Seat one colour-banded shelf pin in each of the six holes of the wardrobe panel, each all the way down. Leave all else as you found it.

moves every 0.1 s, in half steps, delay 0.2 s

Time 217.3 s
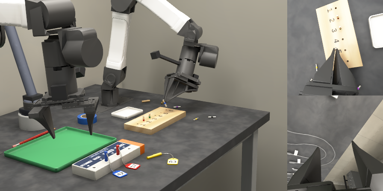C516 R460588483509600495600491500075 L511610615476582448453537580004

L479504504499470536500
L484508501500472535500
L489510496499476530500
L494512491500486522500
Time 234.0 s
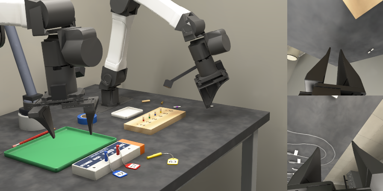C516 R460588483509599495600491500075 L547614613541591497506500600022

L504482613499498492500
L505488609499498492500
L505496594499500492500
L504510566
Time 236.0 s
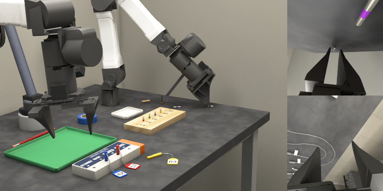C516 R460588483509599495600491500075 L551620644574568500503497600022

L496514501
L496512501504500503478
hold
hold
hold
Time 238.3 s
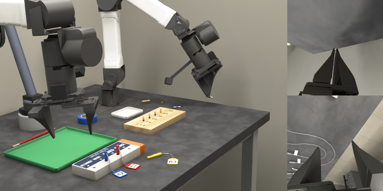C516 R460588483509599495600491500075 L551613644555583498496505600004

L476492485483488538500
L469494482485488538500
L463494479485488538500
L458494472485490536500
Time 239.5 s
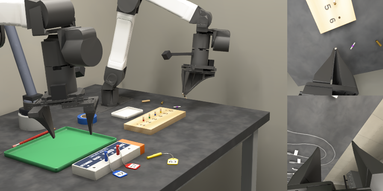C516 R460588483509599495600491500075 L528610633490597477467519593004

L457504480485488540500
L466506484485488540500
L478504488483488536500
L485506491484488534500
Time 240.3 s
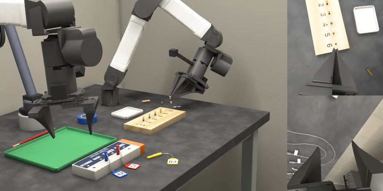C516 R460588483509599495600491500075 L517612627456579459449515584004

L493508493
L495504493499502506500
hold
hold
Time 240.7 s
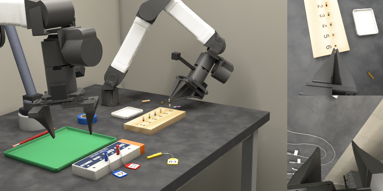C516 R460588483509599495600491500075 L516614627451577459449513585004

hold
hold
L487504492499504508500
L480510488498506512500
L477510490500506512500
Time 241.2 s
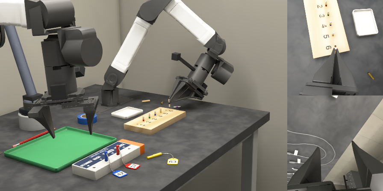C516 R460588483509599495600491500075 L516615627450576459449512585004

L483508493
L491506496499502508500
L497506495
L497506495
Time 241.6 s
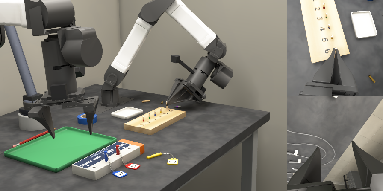C516 R460588483509599495600491500075 L514616625446575461451510587004

L499504496
L499508496499500504500
L497512495
L497518495500500502500
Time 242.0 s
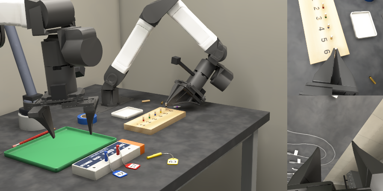C516 R460588483509599495600491500075 L513617625444573461451509587004

L499520496500500498500
L499522496
L498522498502500498500
L498518498
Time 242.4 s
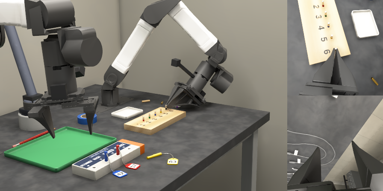C516 R460588483509599495600491500075 L513619625444573461451509587004

hold
hold
L496512499502502500512
L494506501
L496492501506504489500
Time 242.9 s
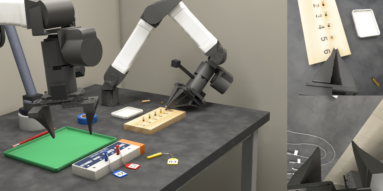C516 R460588483509599495600491500075 L513620625444573461451509587004

L502478502511508476500
L509468508515512462500
L514470513516512456506
L513476519516512456500
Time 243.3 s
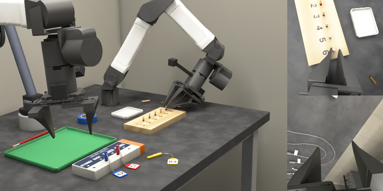C516 R460588483509599495600491500075 L513618625449579466454509589016

L510484524516514456500
L511488528516512456500
L512490535516512456500
L515492539516512456500
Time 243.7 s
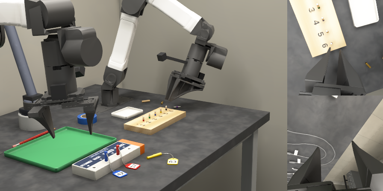C516 R460588483509599495600491500075 L515613629470593477465512593022

L512494543516512458500
L511496541516514458500
L510498536516514458500
L510500534518514459500
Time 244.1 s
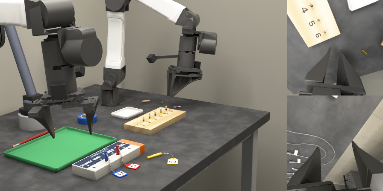C516 R460588483509599495600491500075 L518611636495599488474511596022

L509502530518514459500
L508504524516514458500
L509504520516514458500
L508506514515512462500
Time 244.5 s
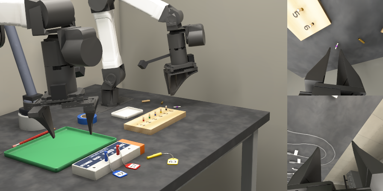C516 R460588483509599495600491500075 L520611642521598497485506599022

L507508507512510466500
L504510503509508475500
L502508502507506483500
hold
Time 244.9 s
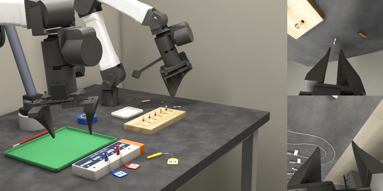C516 R460588483509599495600491500075 L521612644540591502491502600022

hold
L502502502503502496500
hold
hold
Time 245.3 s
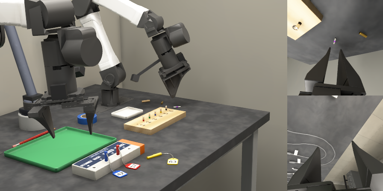C516 R460588483509599495600491500075 L521613644546589503493500600022

L504508501503500486500
L508514501505500474500
L508520501506500469500
L510522500504500466500
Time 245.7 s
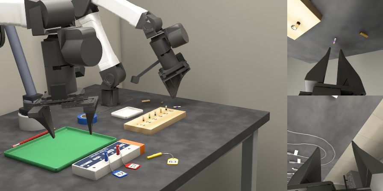C516 R460588483509599495600491500075 L521614644551586504493500600022

L508524499504498466500
L504526499504498468500
L502526498
L502526500501500492500
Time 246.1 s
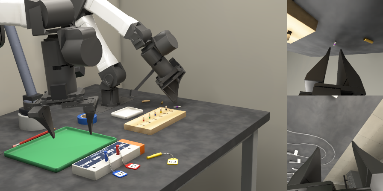C516 R460588483509599495600491500075 L522617644565576506493498600022

L502520500
L500516502
hold
hold
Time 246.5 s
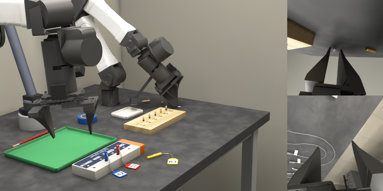C516 R460588483509599495600491500075 L523621644571570506493498600022

L498512502502500500478
hold
hold
hold
L495500505500496502500
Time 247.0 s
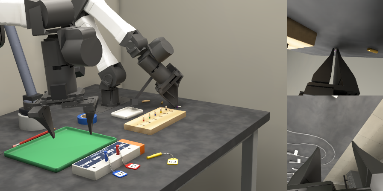C516 R460588483509599495600491500075 L523621643572569506493499600004

L497480506494494501500
L499460504486488501500
L506442503477480502500
L508446499478480500500
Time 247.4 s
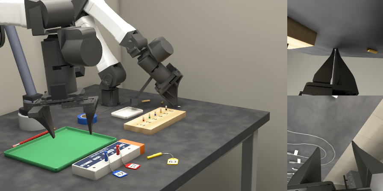C516 R460588483509599495600491500075 L523621644571570506492500600004

L504464499
hold
L500492500
hold
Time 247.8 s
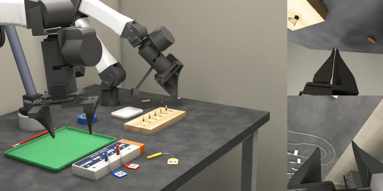C516 R460588483509599495600491500075 L523613644570571505482510598004

L503492496502504500500
L501496494510516502500
L499496494518528503500
L500492490522536504500
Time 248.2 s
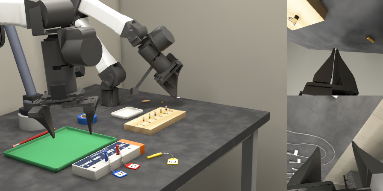C516 R460588483509599495600491500075 L523613644569572505483509598004

L500488490524536502500
L499488492526534501500
L498490491528534501500
L496490489528536501500
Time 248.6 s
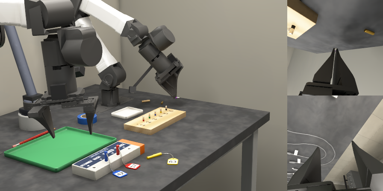C516 R460588483509599495600491500075 L523613643569573502503495600004

L495488485526536501500
L493488480526536501500
L492488478526536501500
L492490478527536499500
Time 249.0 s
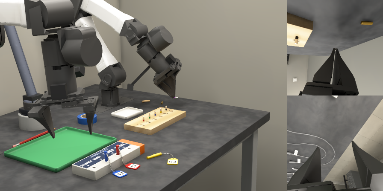C516 R460588483509599495600491500075 L521612641568573498526478594004

L490490478527536499500
L488490475527536499500
L484490475527538499500
L483490472527538497500
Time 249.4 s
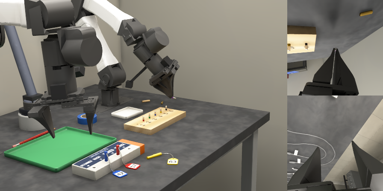C516 R460588483509599495600491500075 L519611636567574494546464581004

L481490470527536497500
L481490468525536496500
L486490475521530496500
L492492486
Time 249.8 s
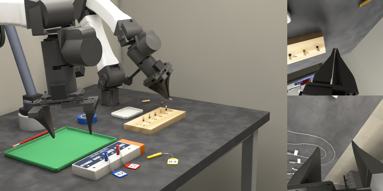C516 R460588483509599495600491500075 L515611631566575491562452562004

hold
hold
L494492487513516498500
L486492475521528496500
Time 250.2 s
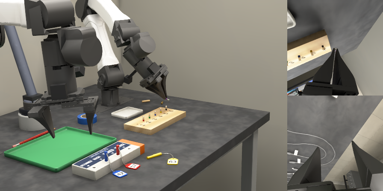C516 R460588483509599495600491500075 L513610629566574489567448553004

L480492466525536494500
L478490465525536494500
L478490465525536494500
L476490463526538493500
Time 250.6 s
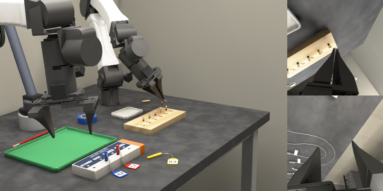C516 R460588483509599495600491500075 L510610624565575486574442535004

L474492463526538493500
L474492463524536492500
L474492465524536492500
L474490465524538490500
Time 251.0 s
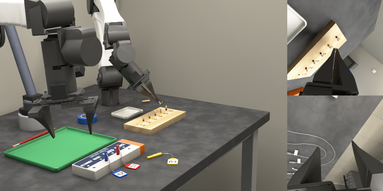C516 R460588483509599495600491500075 L504610618563576483577437508004

L474492463524538490500
L474492463525538488500
L474492463525536488500
L474492463525536488500
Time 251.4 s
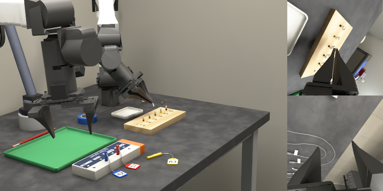C516 R460588483509599495600491500075 L499610611562575479573434481004

L474492465525536488500
L476492467523538488500
L476492465523538488500
L476492465521536487500
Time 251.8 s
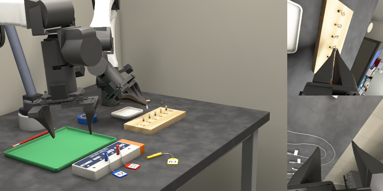C516 R460588483509599495600491500075 L494610605561575476562435455004

L476492463521536486500
L477494467519538485500
L480498474521538486500
L482500478521538486500
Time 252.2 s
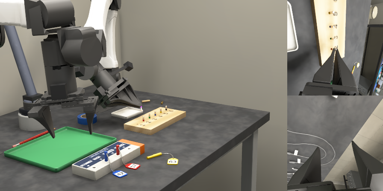C516 R460588483509599495600491500075 L489609600561575472544439434004

L485504483523536484500
L486504485524536482500
L486502487521536484500
L486498485517536483500
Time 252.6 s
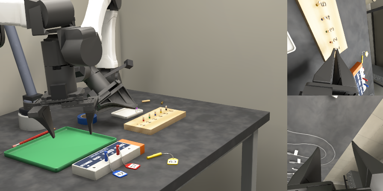C516 R460588483509599495600491500075 L486609596559574468522446419004

L488496486517536483500
L490496486517538483500
L492496488517538483500
L494498491517536483500
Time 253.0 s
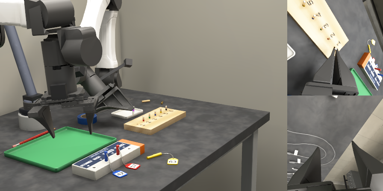C516 R460588483509599495600491500075 L483609593559573464498457410004

L495500493516536481500
L497500493516536481500
L501500496516536481500
L503500496516534481500
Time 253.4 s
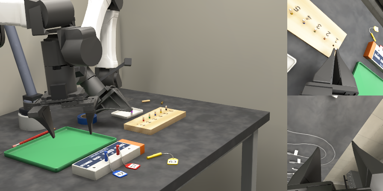C516 R460588483509599495600491500075 L482610592557571459473469409004

L502504498515532482500
L502508498515528486500
L503514494514516492500
L506518489513504496500
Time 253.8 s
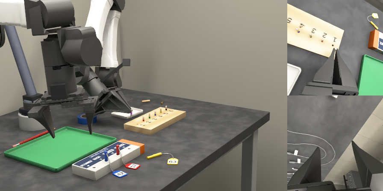C516 R460588483509599495600491500075 L482610591556569455453482414004

L506518489511498498500
L504510491507498497500
L502502490
L501500492500500500500
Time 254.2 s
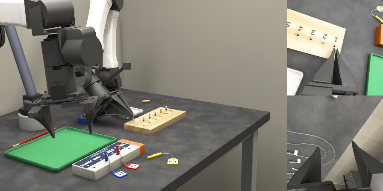C516 R460588483509599495600491500075 L483614591557571458448492415004

hold
L500496490500500500500
hold
hold
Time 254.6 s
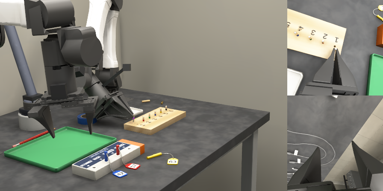C516 R460588483509599495600491500075 L483614591557571459448493415004

hold
L507500493502496500500
L514502492502492500500
L512504492504492499500
L507506493
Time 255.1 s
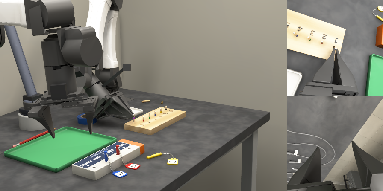C516 R460588483509599495600491500075 L484614590558571460448494415004

L507506493504496499500
hold
L503504494502498498500
L502506498504498499500
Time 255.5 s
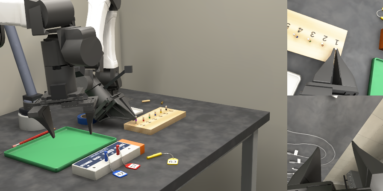C516 R460588483509599495600491500075 L485615589560572464451496413004

L504512501
L505518507506500501500
L506522511506500501500
L506524513
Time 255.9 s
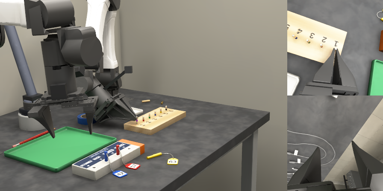C516 R460588483509599495600491500075 L486616589561571465452497412004

L505530515
L503534517512500502500
hold
L500534520
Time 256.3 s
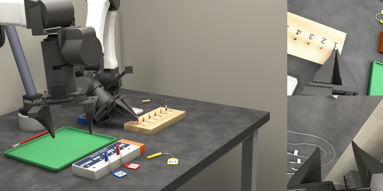C516 R460588483509599495600491500075 L487616588562570463452496412004

hold
hold
L489494514502506509500
L480458511492510509500
L472462517488514512500
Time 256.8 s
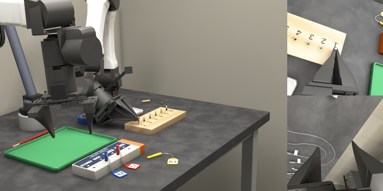C516 R460588483509599495600491500075 L487616588563568463453496412004

L469494523489516514500
L483522517502510509500
L498522502508500501500
L503518492508496499500
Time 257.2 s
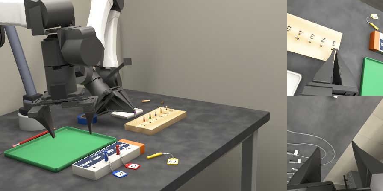C516 R460588483509599495600491500075 L483610590557568454448487416004

L502510490506498499500
L502502490502498500500
hold
L499500492
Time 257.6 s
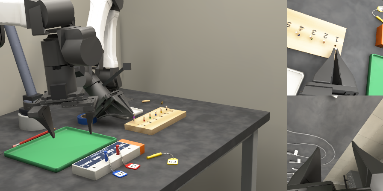C516 R460588483509599495600491500075 L484614591557571458448492415004

hold
hold
hold
L508500489500494502500
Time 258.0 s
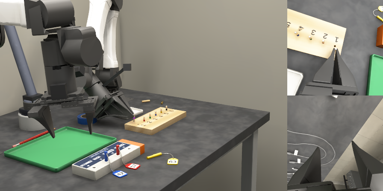C516 R460588483509599495600491500075 L484614591558571459448493415004

L517502485502490500500
L515504484504490501500
L508504487
L503504492502496500500
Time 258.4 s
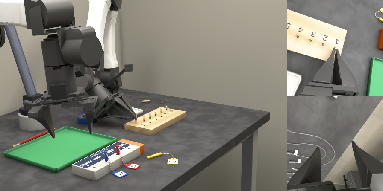C516 R460588483509599495600491500075 L486615589559571462451495413004

L503506494502496500500
L503504494502496500500
L503506496504498501500
L502512502
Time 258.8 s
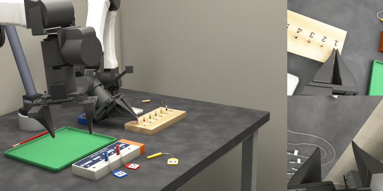C516 R460588483509599495600491500075 L486615588560571464453496412004

L501516506506500499500
L502520509
L504522511508500499500
L504528513
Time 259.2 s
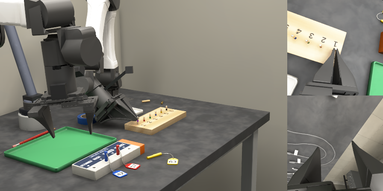C516 R460588483509599495600491500075 L486616588561571465453497412004

L501534516
hold
L499534518513502506500
hold
